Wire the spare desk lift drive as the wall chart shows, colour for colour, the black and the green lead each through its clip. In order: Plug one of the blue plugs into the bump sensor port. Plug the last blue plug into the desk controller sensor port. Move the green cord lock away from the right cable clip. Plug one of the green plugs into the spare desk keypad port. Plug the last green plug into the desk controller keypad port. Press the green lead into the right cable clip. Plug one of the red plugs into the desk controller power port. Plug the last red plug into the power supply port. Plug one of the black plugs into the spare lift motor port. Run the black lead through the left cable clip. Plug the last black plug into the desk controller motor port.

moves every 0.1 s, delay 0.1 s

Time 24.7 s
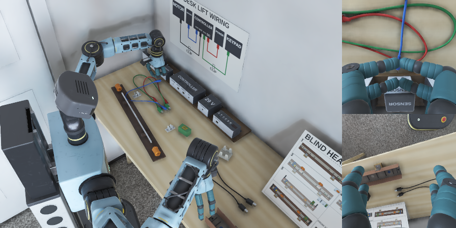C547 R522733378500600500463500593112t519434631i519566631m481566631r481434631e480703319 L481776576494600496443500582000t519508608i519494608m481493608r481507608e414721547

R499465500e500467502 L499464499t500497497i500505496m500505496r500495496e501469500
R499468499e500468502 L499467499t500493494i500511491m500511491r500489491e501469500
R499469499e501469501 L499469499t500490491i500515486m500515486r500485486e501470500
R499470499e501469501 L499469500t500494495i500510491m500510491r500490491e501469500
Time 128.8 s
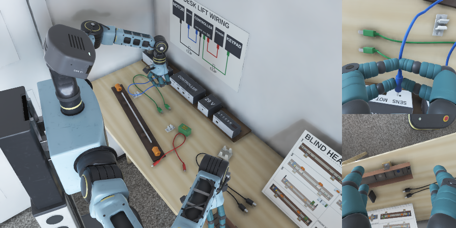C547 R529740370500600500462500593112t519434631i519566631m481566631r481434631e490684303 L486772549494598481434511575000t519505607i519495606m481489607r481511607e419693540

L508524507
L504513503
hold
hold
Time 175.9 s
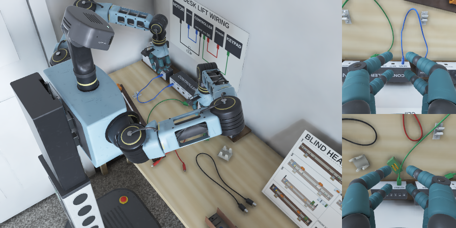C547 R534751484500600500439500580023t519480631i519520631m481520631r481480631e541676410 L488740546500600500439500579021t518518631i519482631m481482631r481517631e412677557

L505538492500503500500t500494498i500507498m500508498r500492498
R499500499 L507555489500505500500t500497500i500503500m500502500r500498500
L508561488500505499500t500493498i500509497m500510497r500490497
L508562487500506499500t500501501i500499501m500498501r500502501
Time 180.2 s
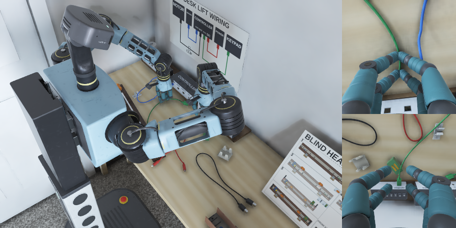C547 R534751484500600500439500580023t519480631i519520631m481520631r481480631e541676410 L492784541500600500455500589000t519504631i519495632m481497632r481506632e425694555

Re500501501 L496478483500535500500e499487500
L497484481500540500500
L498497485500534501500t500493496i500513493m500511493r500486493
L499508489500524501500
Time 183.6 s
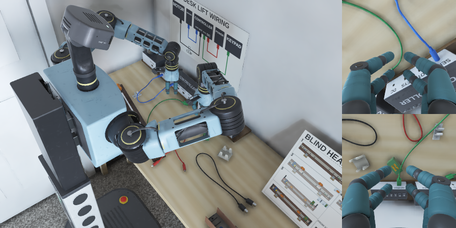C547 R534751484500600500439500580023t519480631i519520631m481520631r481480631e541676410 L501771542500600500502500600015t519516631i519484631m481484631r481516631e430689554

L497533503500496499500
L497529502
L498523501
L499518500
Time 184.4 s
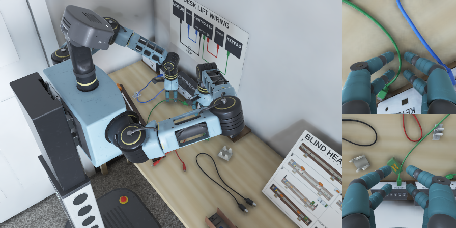C547 R534750484500600500439500580023t519480631i519520631m481520631r481480631e541676410 L501785543500600500497500600015t519516631i519485631m481485631r481516631e433696552

Lt500496500i500504500
Lt500496500i500504500m500505500r500495500
Lt500496500i500504500m500505500r500495500
Lt500496500i500504500m500505500r500495500
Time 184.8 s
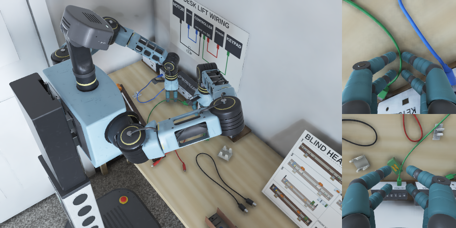C547 R534751484500600500439500580023t519480631i519520631m481520631r481480631e541676410 L501785543500600500497500600008t519512631i519488631m481488631r481512631e433696552

Lt500496500i500504500m500505500r500495500
Lt500496500i500504500m500505500r500495500
Lt500496500i500504500m500505500r500495500
Lt500495500i500504500m500505500r500494500
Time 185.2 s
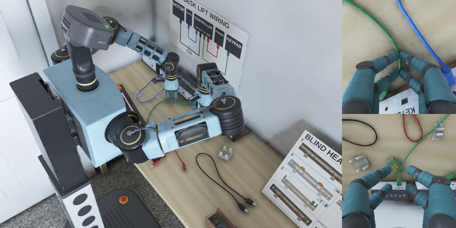C547 R534751484500600500439500580023t519480631i519520631m481520631r481480631e541676410 L501785543501600501497499600000t519507631i519492631m481493631r481508631e433696552

Lt500495500i500505500m500506500r500499500
Lt500495499i500506499m500507499r500499499
Lt500493497i500510496m500511495r500488495
Lt500483491i500524487m500524486r500473486
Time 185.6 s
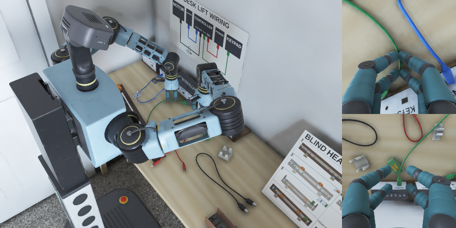C547 R534751484500600500439500580023t519480631i519520631m481520631r481480631e541676410 L501784543500600501497499600000t519505632i519493632m481494633r481509633e433695552

Lt500475484i500534475m500534474r500462474
Lt500474483i500536473m500536472r500461472
Li500536473r500463472
hold
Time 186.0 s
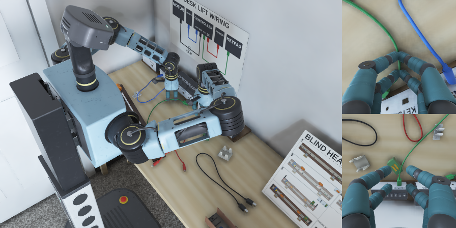C547 R534751484500600500439500580023t519480631i519520631m481520631r481480631e541676410 L501784543500600500497500600000t519503631i519494632m481496632r481506632e433696552

hold
L498503500500501500500
L498502499500502500500
L497501495500509500500
L495501489500516500500
L493501484500522500500
L493501481500524500500
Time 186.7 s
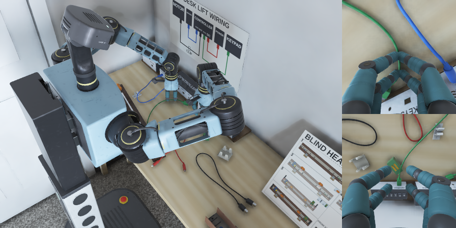C547 R534751484500600500439500580023t519480631i519520631m481520631r481480631e541676410 L501784542500600500504500600000t519503631i519494631m481496632r481506632e433695553

L493501481500525500500
L494501481500526500500
L495501481500526501500
L495501481500525501500
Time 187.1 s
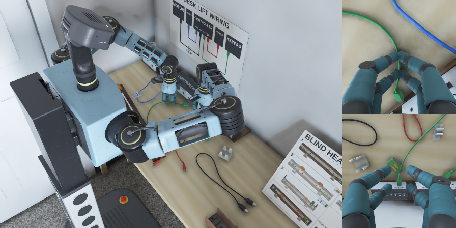C547 R534751484500600500439500580023t519480631i519520631m481520631r481480631e541676410 L499784537501600501529499596000t519503631i519494631m481496632r481506632e432695553

L496501486500518500500
L497501491499511500500
hold
hold
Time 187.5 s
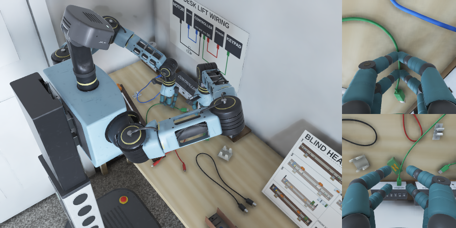C547 R534751484500600500439500580023t519480631i519520631m481520631r481480631e541676410 L498784533501600501549499587000t519503631i519494631m481496632r481506632e433695553

hold
hold
Lt500476484m500534473r500464473
Lt500485490i500526483m500525482r500473482
Lt500502497i500504495m500503495r500495495
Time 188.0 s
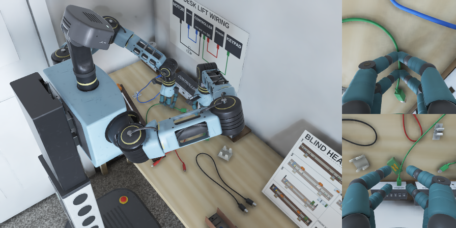C547 R534751484500600500439500580023t519480631i519520631m481520631r481480631e541676410 L498784532500600500550500586000t519503631i519494631m481496632r481506632e432695553

Lt500515500i500488499m500486499r500512499
L499501499t500517501i500485500m500483500r500515500
Lt500513502m500484501r500515501
Lt500508501i500493501m500491501r500511501
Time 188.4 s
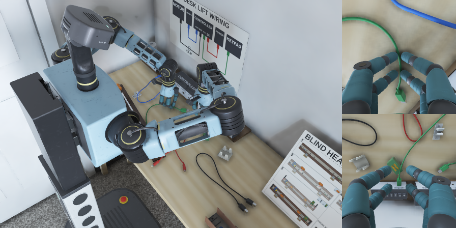C547 R534751484500600500439500580023t519480631i519520631m481520631r481480631e541676410 L498785532500600500550500586011t519514630i519487630m481488630r481513630e433695553

Lt500505500m500495500r500507500
L499499500t500504500
L499491500m500498500
L500480499500499500500t500497500i500505499m500505499r500495499
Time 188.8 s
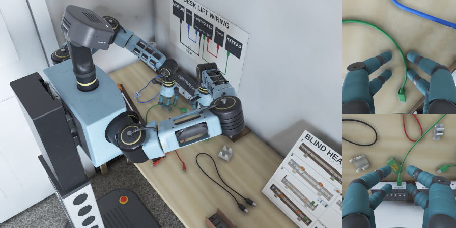C547 R534751484500600500439500580023t519480631i519520631m481520631r481480631e541676410 L498785532500600500550500586024t519521631i519481631m481479631r481523631e433695553

L504470496500495500500t500489497i500515495m500516495r500484495
Re500501501 L510465492500490500500t500482494i500525489m500526489r500473490e506483497
L520467485500481500500t500502501i500495501m500497501r500501501
L528471479500474499500t500508503
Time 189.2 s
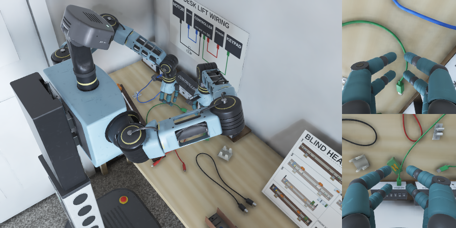C547 R534751484500600500439500580023t519480631i519520631m481520631r481480631e541676410 L499778531500600500547500588004t519512628i519493627m481491627r481511627e432692553

L530477478500472499500
L526483480500475499500
L517489487500483499500
hold
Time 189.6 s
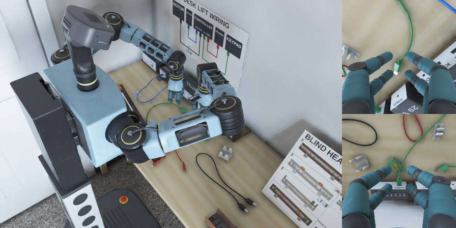C547 R534751484500600500439500580023t519480631i519520631m481520631r481480631e541676410 L508770525501600500521500598023t519520631i519481631m481481631r481519631e439688549

hold
L500499499
hold
hold
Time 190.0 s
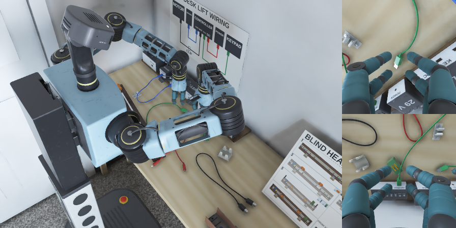C547 R534751484500600500439500580023t519480631i519520631m481520631r481480631e541676410 L510768524501600500513500599024t519520631i519480631m481480631r481520631e441688548

L498506496510506498500t500497499i500503499m500503499r500497499
L497513494520513497500t500493498i500509498m500509498r500491498
L497519492528518494500t500497499i500503499m500503499r500497499
L497521491530520493500t500501501i500498501m500499501r500501501
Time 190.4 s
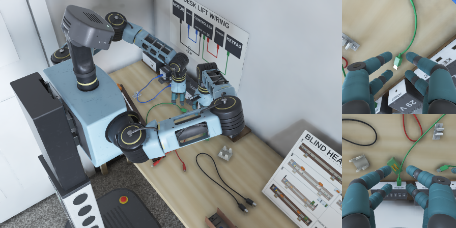C547 R534751484500600500439500580023t519480631i519520631m481520631r481480631e541676410 L510769524502600504516496599021t519519631i519481630m481481630r481519630e442687547

L498522493527518492500
L498522497522514493500i500497501r500503501
L500520501514509494500t500501500
L500517503m500499500
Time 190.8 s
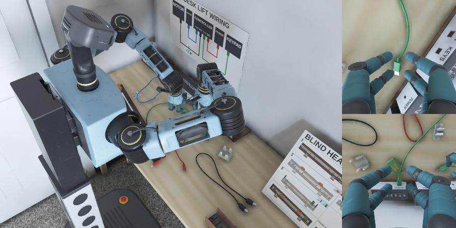C547 R534751484500600500439500580023t519480631i519520631m481520631r481480631e541676410 L510776522512594532533465588020t519518631i519482631m481483631r481517631e449687542

L502514504
L501513505
L501509504
Lt500495500i500504500m500505500r500496500
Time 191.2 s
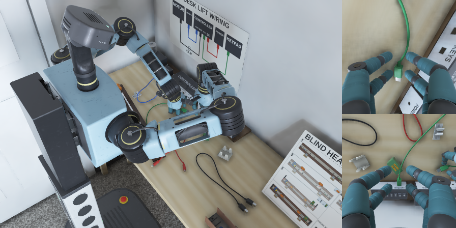C547 R534751484500600500439500580023t519480631i519520631m481520631r481480631e541676410 L510782523518590540537456582021t519519631i519482631m481481631r481518631e451689541

hold
Lt500495500i500504500r500496500
Lt500495500i500504500m500505500r500496500
Lt500495500i500504500m500499500r500501500
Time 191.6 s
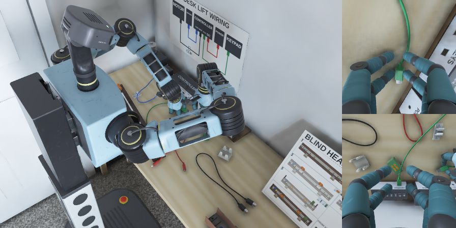C547 R534751484500600500439500580023t519480631i519520631m481520631r481480631e541676410 L511783524518590540537456582013t519514631i519485631m481485631r481516631e451690541

Lt500495500i500504500m500499500
Lt500495500i500504500
Lt500495500i500504500
Lt500496500i500504500
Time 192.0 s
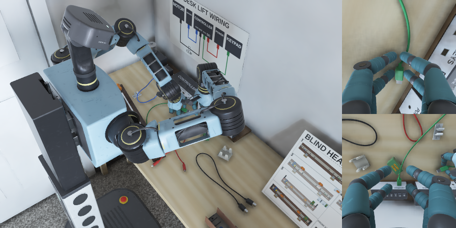C547 R534751484500600500439500580023t519480631i519520631m481520631r481480631e541676410 L511783524518590540537456582003t519508631i519489631m481485631r481517631e451690541

Li500504500
Li500505500
Lt500494497i500509496m500509497r500491497
Lt500495498i500505497m500506498r500494498
hold
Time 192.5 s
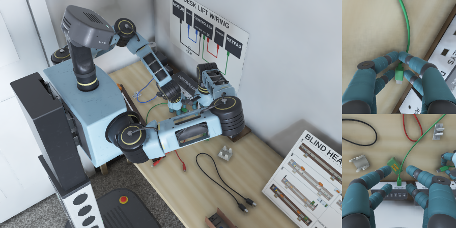C547 R534751484500600500439500580023t519480631i519520631m481520631r481480631e541676410 L511783524518590540537456582000t519506632i519492632m481485631r481517631e451690541

Li500504498
hold
hold
Lt500497499
hold
hold
Li500504498
L499499500t500498498
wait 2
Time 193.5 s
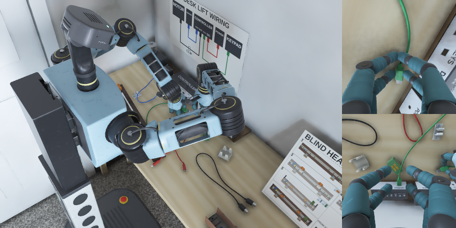C547 R534751484500600500439500580023t519480631i519520631m481520631r481480631e541676410 L511783524518590540537456582000t519504631i519492631m481486631r481515631e451690541

hold
L499500500
L499500500499500501500
L499499502492500504500
L500499503483500508500
L501498504476500511500
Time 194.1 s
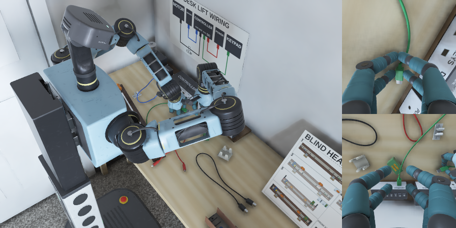C547 R534751484500600500439500580023t519480631i519520631m481520631r481480631e541676410 L511783524517591538537458583000t519505630i519492631m481486631r481515631e450690541

L502498505472500512500
L502498505472500512500
L502499505473500511500
L501501503
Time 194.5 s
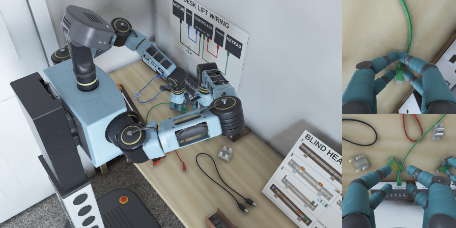C547 R534751484500600500439500580023t519480631i519520631m481520631r481480631e541676410 L511783525505599513540486590000t519505630i519492631m481487631r481515631e446693545

L500504501491501503500
L499506499499501500500
L499507499502500499500i500503499
Lt500498499
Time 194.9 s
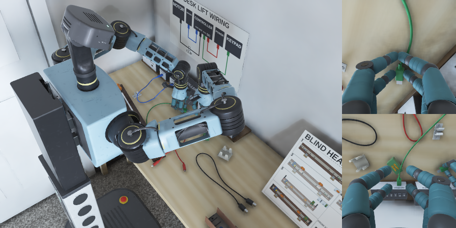C547 R534751484500600500439500580023t519480631i519520631m481520631r481480631e541676410 L511784526499600498541502591000t519505630i519492631m481487630r481516631e445696545

L499504499502500499500r500495499
hold
Lt500497498i500505497m500506498r500493498
hold
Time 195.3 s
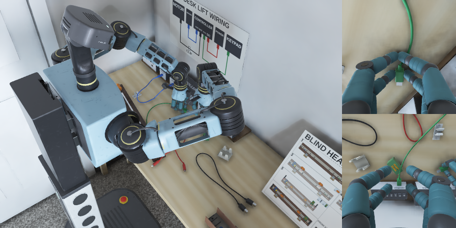C547 R534751484500600500439500580023t519480631i519520631m481520631r481480631e541676410 L511785526500600500541500591000t519505630i519492631m481487630r481516631e445696545

Lt500496499i500506498
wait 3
Lt500495499i500506498
Lt500490495i500515493m500514494r500485494
Lt500482490i500526485m500526487r500473487
Lt500477485i500534476m500534479r500465479
hold
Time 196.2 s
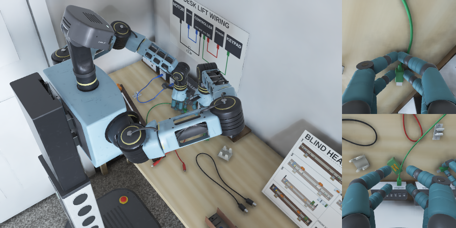C547 R534751484500600500439500580023t519480631i519520631m481520631r481480631e541676410 L511785526500600500541500591000t519504630i519493630m481488630r481515630e445696545

Lm500533479
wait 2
L499495500
L498489500500497500500e500492501
L494482502500488500500t500481488i500530480m500530482r500468482
L489480504500476500500t500487492i500522487m500522489r500476489
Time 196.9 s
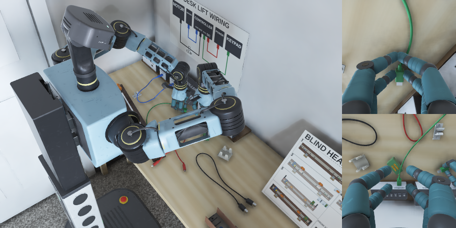C547 R534751484500600500439500580023t519480631i519520631m481520631r481480631e541676410 L511783526500600500540500592000t519503630i519493630m481489630r481514630e445696545

L486481506500467500500t500494496i500512493m500513494r500485494
L484484508500461500500t500500499i500502499m500504499r500495499
L484487508500458500500t500501500i500501499m500503499r500496499
L485488509500457500500i500501499
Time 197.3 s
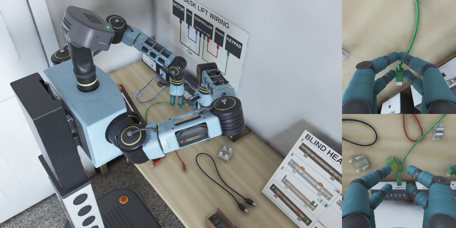C547 R534751484500600500439500580023t519480631i519520631m481520631r481480631e541676410 L507778528500600500507500600000t519505630i519492630m481487631r481515631e441691548

L486490510500457500500i500501499
L487493512500458500500
L490499516500461499500i500502499
L493505520500465499500e492499504
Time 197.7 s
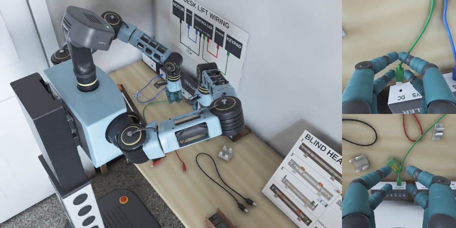C547 R534751484500600500439500580023t519480631i519520631m481520631r481480631e541676410 L503775531501600500462500592000t519505630i519491630m481487631r481515631e436689551

L496506516500476499500t500491495i500515492m500517492r500482492e496500502
L498504510t500495497i500508496m500510496r500490496
Lt500499500i500501500m500504499r500496499
Lr500496499
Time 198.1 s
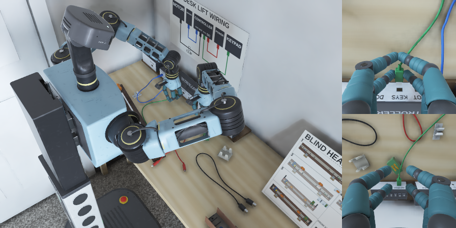C547 R534751484500600500439500580023t519480631i519520631m481520631r481480631e541676410 L502776536501600501440500580000t519504629i519493629m481487630r481515631e434688552

Lt500499500
Lt500499499i500502499
L500500500
L504500503498499501500
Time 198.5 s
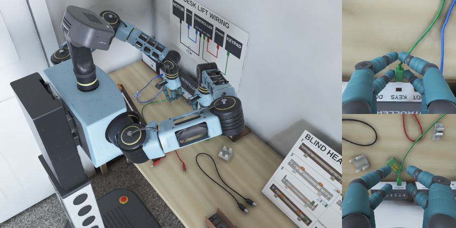C547 R534751484500600500439500580023t519480631i519520631m481520631r481480631e541676410 L502777536501600501439500579000t519505630i519491630m481486631r481515631e434688552

L508500506496498503500
L510500507496498503500
L510500507496499502500
L508500505t500498500
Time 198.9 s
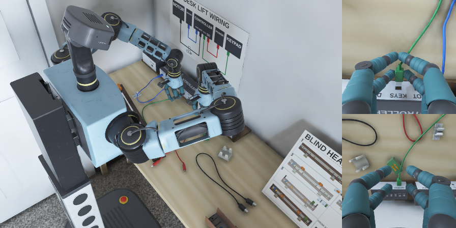C547 R534751484500600500439500580023t519480631i519520631m481520631r481480631e541676410 L504777537499600498438501578000t519505630i519492630m481486631r481515631e436690551

L506500504
L505499504i500503499
L505499504
L505499503
